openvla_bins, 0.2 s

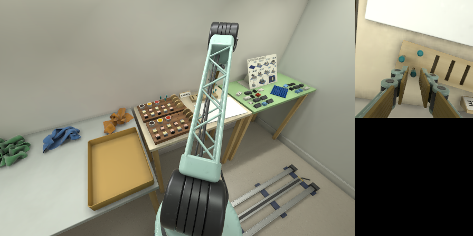R 307 -281 1279, -3 75 66, -90 27 -35, 26. Base. Camera 738, 0 -74 -67

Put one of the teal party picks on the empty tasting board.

128 132 131 128 128 128 37 128 128 128
